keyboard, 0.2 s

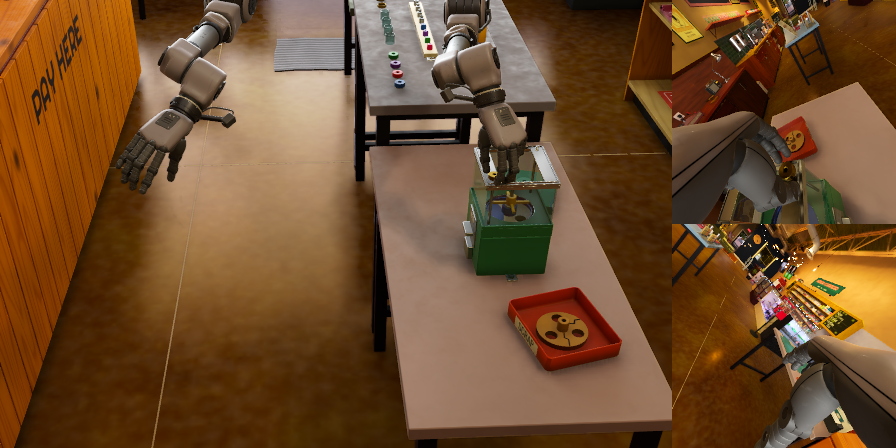R -359 894 1399, -36 90 -24, -35 -37 -86, 96, tips 15 -12 123, 26 105 124, 5 106 125, -16 106 122, -40 102 103. L 313 923 1465, -1 100 -2, -44 2 90, 33, tips 15 -23 124, 23 -71 125, 5 -71 125, -11 -41 62, -27 -38 57. Base. Camera 1179, 0 58 81, 100 1 0

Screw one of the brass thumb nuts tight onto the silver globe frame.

L> d3 r1 s3 ring 0 0 2 little -1 1 2
